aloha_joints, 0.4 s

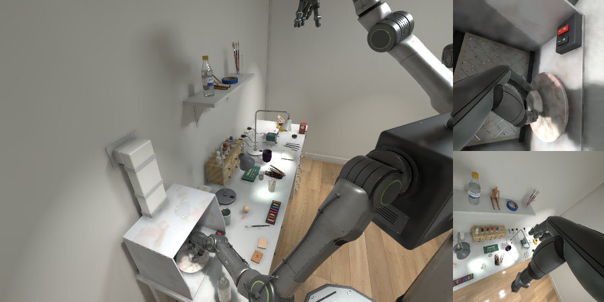R joints 129 10 26 15 -114 24, 683 23 1018, 0 0 -100, 100 0 0, 114, tips 18 -13 147, 25 124 148, 5 125 149, -15 125 145, -33 123 122. L joints -6 40 78 3 -31 5, 488 719 60, 7 54 -84, -100 0 -8, 39, tips 17 -25 149, 29 -82 150, 8 -83 149, -12 -48 77, -26 -47 70. Torso joints 916. Camera -192 737 1053, 80 -28 -53, -36 -93 -6
[-0.112, 0.693, 1.359, 0.058, -0.536, 0.089, 0.34, 0.017, -0.025, 0.149, 0.029, -0.082, 0.150, 0.008, -0.083, 0.149, -0.012, -0.048, 0.077, -0.026, -0.047, 0.070, 2.248, 0.174, 0.456, 0.260, -1.991, 0.423, 1.00, 0.018, -0.013, 0.147, 0.025, 0.124, 0.148, 0.005, 0.125, 0.149, -0.015, 0.125, 0.145, -0.033, 0.123, 0.122, 0.916]

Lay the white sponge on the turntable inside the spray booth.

[-0.101, 0.679, 1.321, 0.038, -0.508, 0.101, 0.21, 0.018, -0.029, 0.148, 0.028, -0.080, 0.149, 0.008, -0.082, 0.149, -0.012, -0.048, 0.076, -0.026, -0.047, 0.070, 2.250, 0.174, 0.450, 0.260, -1.989, 0.422, 1.00, 0.018, -0.013, 0.147, 0.025, 0.124, 0.148, 0.005, 0.125, 0.149, -0.015, 0.125, 0.145, -0.033, 0.123, 0.122, 0.916]
